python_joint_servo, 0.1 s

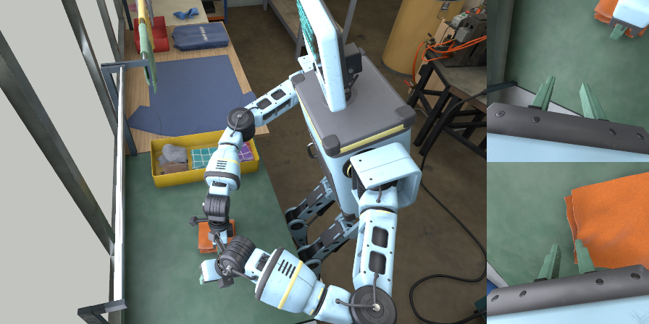R joints 100 -16 -102 53 90 -62 74, 485 190 32, 2 25 -97, -8 -97 -25, 26. L joints 95 67 -73 108 78 -72 -43, 527 337 163, 34 -16 -93, -94 -13 -32, 44. Torso joints 445. Base. Camera 522 714 1086, -14 -65 -75, -98 19 2
right.servo_j([1.743, -0.278, -1.783, 0.927, 1.565, -1.086, 1.293])
right.gripper.move(0.026)
left.servo_j([1.654, 1.168, -1.275, 1.891, 1.366, -1.251, -0.750])
left.gripper.move(0.044)
torso.move(0.445)
base.move(0.000, 0.000, 0.000)

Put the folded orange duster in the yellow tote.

right.servo_j([1.747, -0.280, -1.780, 0.929, 1.566, -1.089, 1.296])
